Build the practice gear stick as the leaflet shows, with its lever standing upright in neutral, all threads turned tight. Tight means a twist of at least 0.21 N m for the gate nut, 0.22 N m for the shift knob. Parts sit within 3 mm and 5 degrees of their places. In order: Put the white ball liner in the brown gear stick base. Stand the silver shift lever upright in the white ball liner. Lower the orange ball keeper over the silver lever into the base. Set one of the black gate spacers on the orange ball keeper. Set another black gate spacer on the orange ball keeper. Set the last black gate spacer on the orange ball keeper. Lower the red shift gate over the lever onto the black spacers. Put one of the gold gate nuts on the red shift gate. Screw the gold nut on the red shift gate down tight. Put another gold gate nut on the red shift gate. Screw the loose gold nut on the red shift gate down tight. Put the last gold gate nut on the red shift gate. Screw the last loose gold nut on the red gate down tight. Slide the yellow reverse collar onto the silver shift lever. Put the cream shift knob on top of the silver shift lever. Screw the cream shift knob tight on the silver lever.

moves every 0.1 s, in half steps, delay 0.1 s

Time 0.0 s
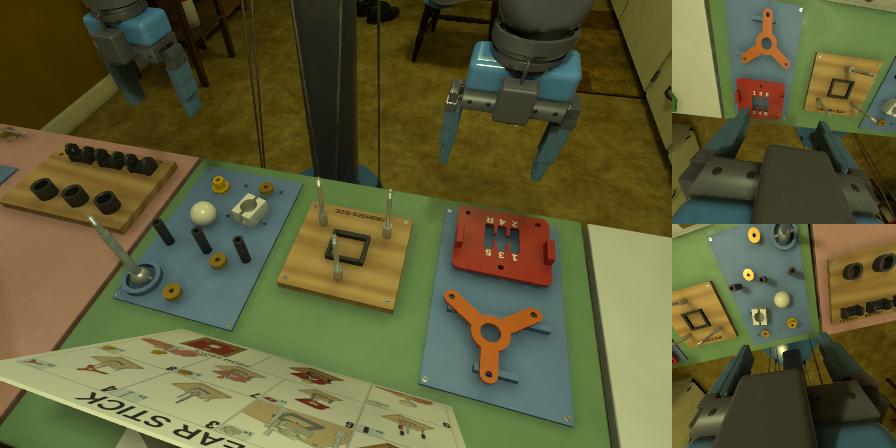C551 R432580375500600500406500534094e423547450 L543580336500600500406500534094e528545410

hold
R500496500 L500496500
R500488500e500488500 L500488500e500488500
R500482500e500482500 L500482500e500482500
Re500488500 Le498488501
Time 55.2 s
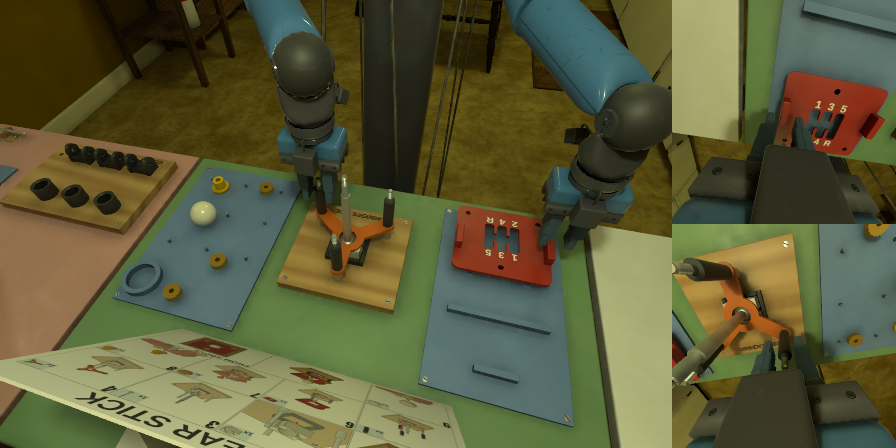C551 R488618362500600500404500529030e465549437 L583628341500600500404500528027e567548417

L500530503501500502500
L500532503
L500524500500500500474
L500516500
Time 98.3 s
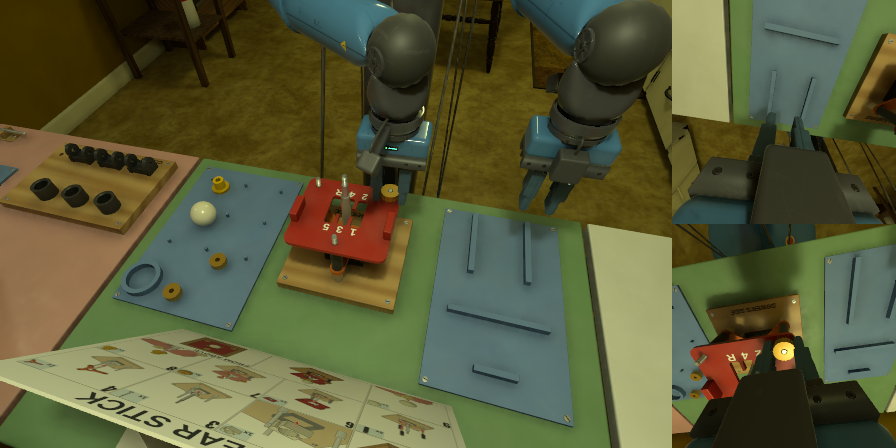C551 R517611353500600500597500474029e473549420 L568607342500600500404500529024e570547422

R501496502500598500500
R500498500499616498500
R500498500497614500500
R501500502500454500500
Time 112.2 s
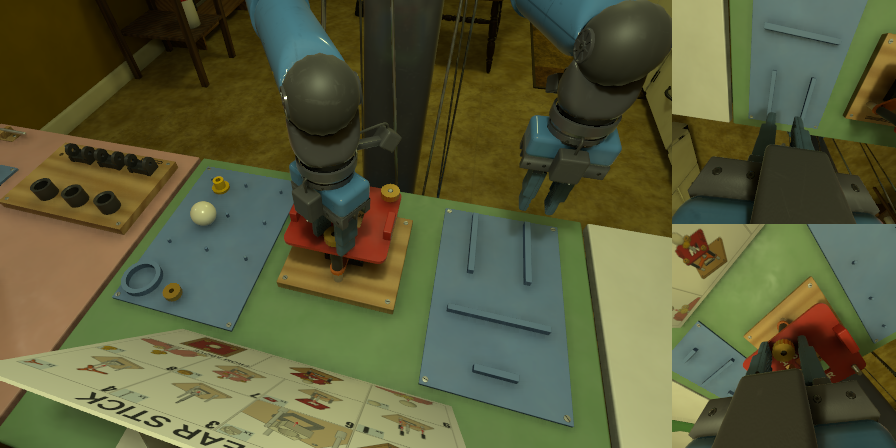C551 R495611332500600500423500564039e473546409 L568607342500600500404500529024e570547422

R500500500502382499500
R500500500502382499500
R499500498500382500500
R500500500500382500500
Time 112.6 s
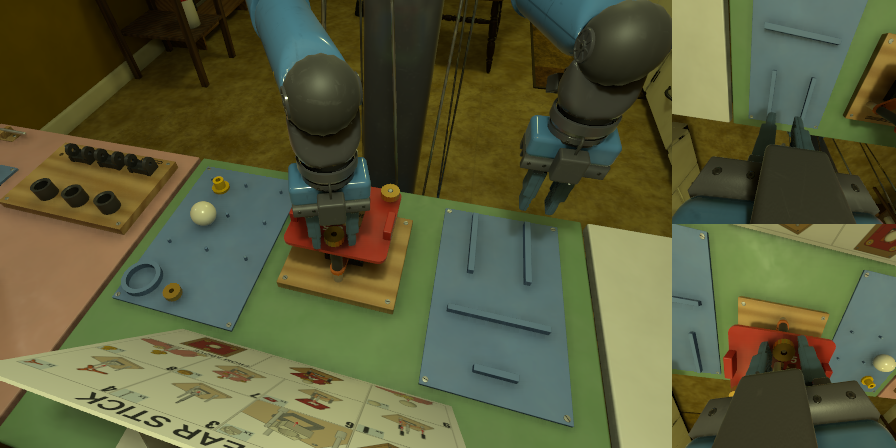C551 R495611332499600501402499480039e473546408 L568607342500600500404500529024e570547422

R498500501500384500500
R500500500500384500500
R500500500501382502500
R500498500501382502500
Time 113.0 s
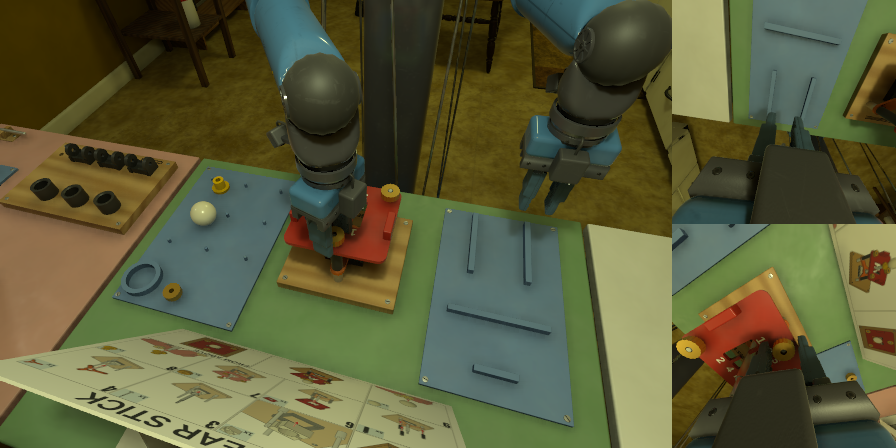C551 R494611332499600500454499411039e473546409 L568607342500600500404500529024e570547422

R500498500500382500500
R500500500502382499500
R500500500502382499500
R500500500500384500500
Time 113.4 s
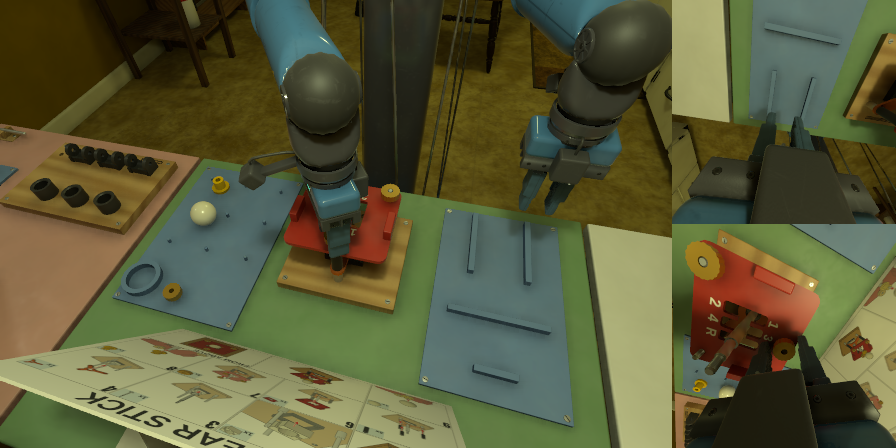C551 R494611332499600500541500409039e473546409 L568607342500600500404500529024e570547422

R500500500500384500481
R501500502500382500500
R501498502500390500500
R500500500500432500500
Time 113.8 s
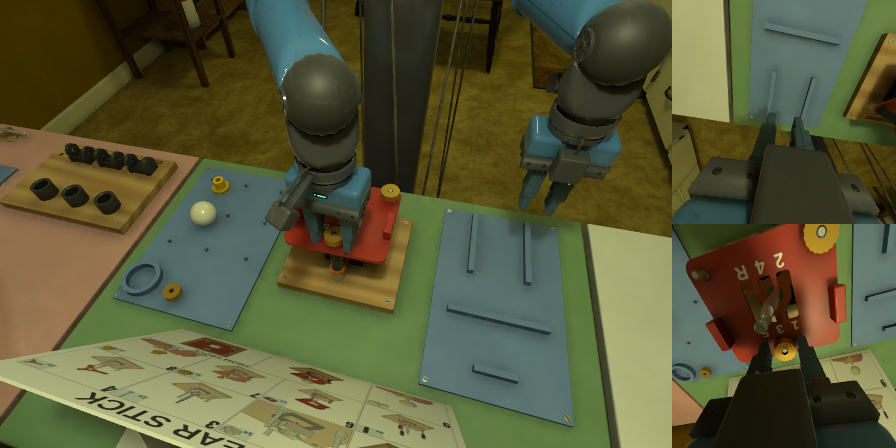C551 R494611332500600500597500475033e473546409 L568607342500600500404500529024e570547422

hold
hold
R498500501500500500500
hold
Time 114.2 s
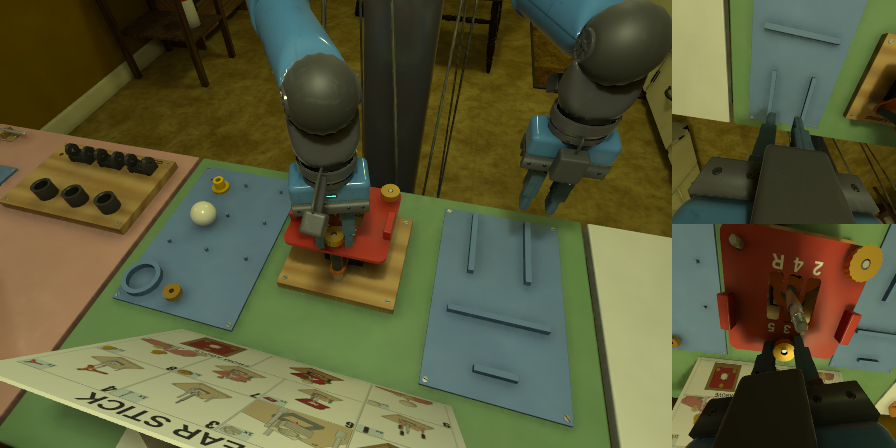C551 R495611332500600500600500505029e473546409 L568607342500600500404500529024e570547422

hold
R498500501500550500500
R498500501500600500500
R498500501500616500500
R498500501500618500500
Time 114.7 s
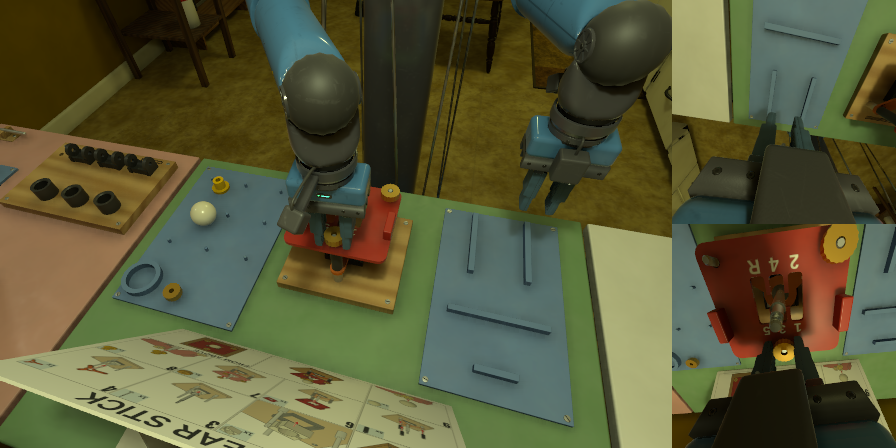C551 R495611332500600500595500469029e473546409 L568607342500600500404500529024e570547422

R498500501500618500500
R500500500500618500500
R500500500500618500500
R500500500500618500500
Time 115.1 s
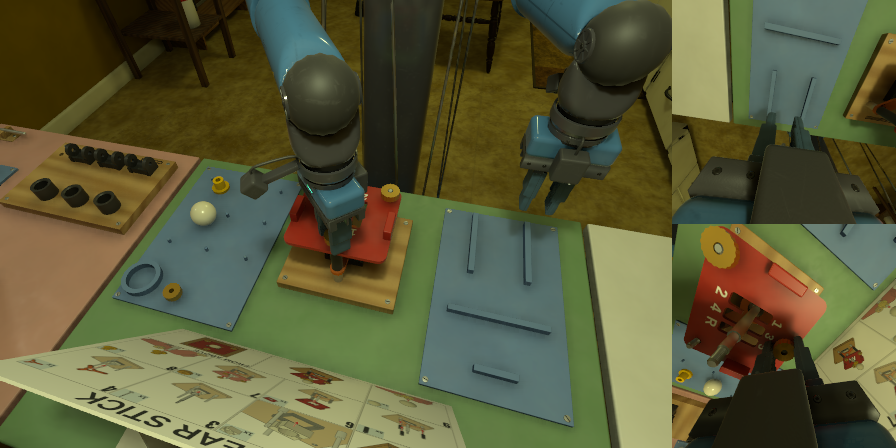C551 R495611332500600500535500406029e473546409 L568607342500600500404500529024e570547422

R500500500501618502500
R500500500500618503500
R500500500498618501500
R500500500500618500500
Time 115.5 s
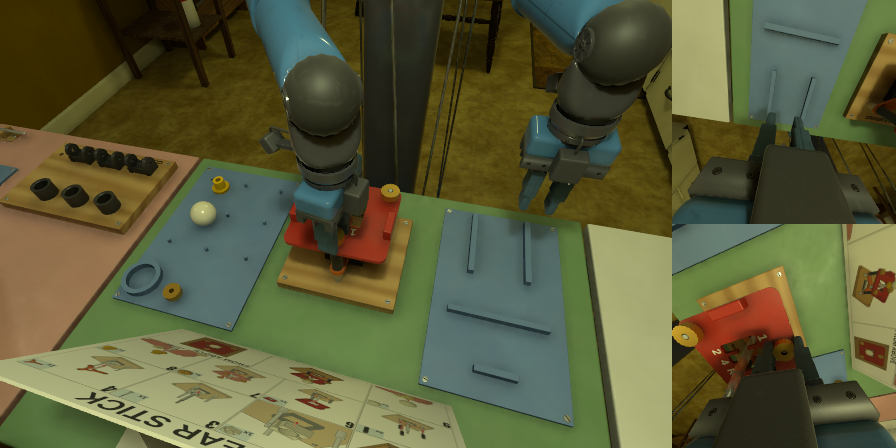C551 R495611332499600501448500414029e473546408 L568607342500600500404500529024e570547422

R499500498500618500500
R499500498498618501500
R499500498498618501500
R499500498498616501500
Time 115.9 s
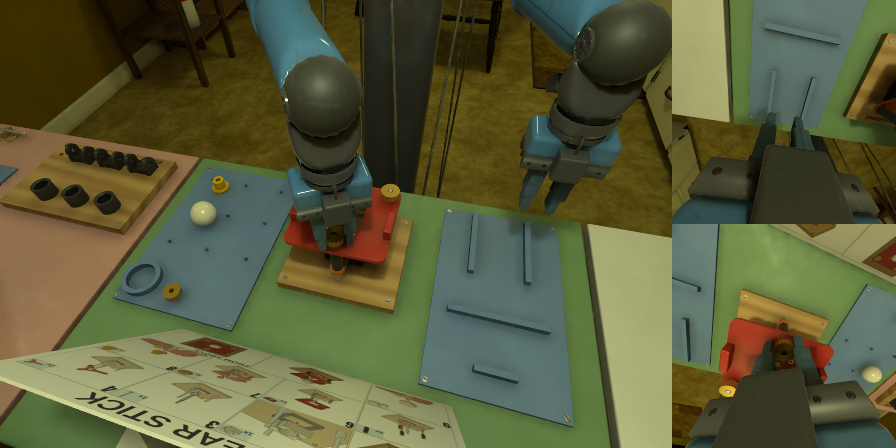C551 R495611332499600501401500487029e473546408 L568607342500600500404500529024e570547422

R499500498498616501500
R499500498498618501500
R499500498498618501500
R499500498498618501500
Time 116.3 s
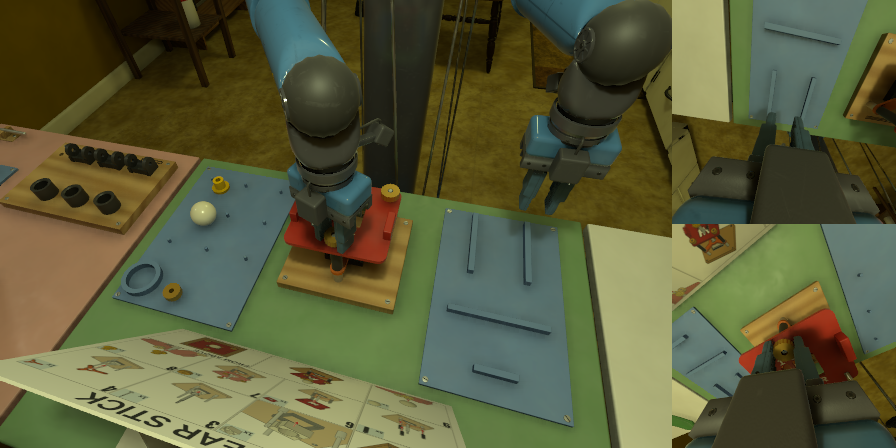C551 R495611332500600501428499569029e473546408 L568607342500600500404500529024e570547422

R497500500498618501500
R497500500498618501500
R497500500500618500500
R497500500500616500510
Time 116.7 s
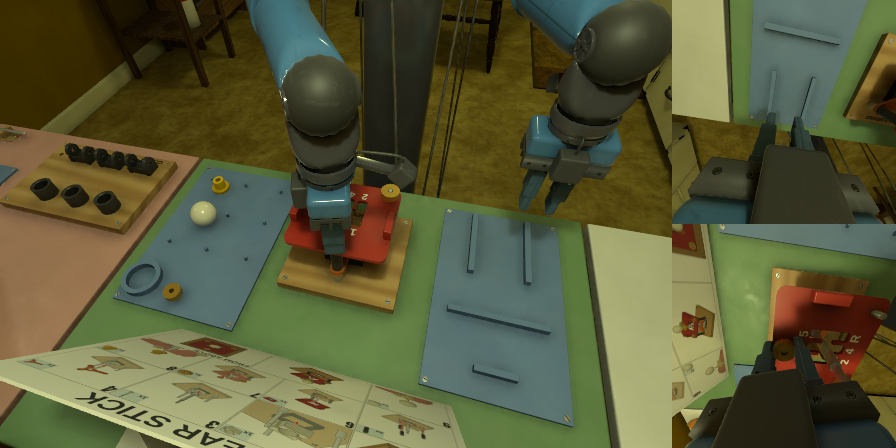C551 R495611332500600500509500600029e473546408 L568607342500600500404500529024e570547422

R497500500498616501500
R499500498498602501500
R500500500500520500500
R500500500500430500500
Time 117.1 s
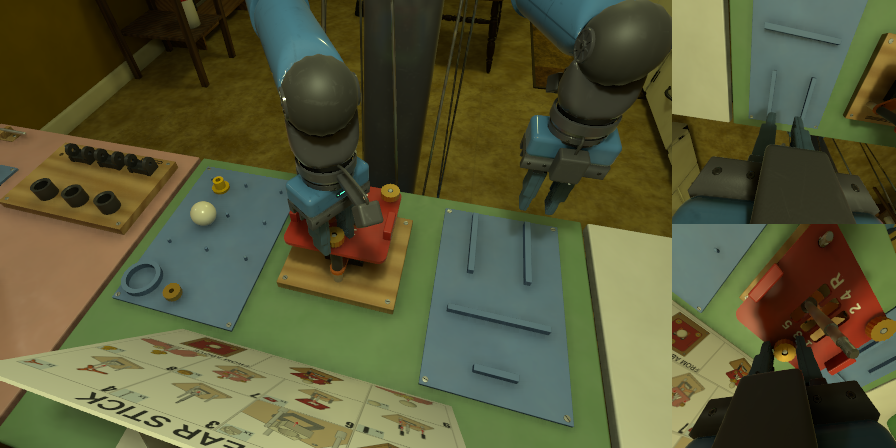C551 R495611332500600500581500559039e473546409 L568607342500600500404500529024e570547422

R500498500500390500500
R500498500500382500500
R500500500500382500500
R501500502500382500500
